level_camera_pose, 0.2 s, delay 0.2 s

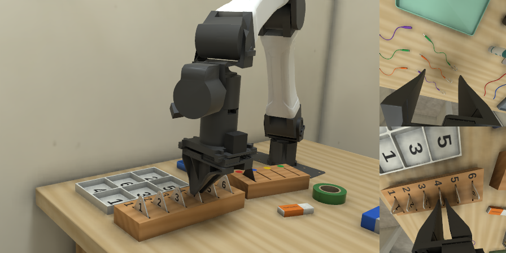R 23 261 665, 0 100 1, 78 0 62, 12. L 382 190 297, 1 100 0, 71 -1 -70, 75. Camera 311, 1 23 97, 100 -4 0
R506565416500600501578500562012 L595547324501600500571499430075

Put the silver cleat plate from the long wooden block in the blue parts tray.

R506565416500600500578500562000
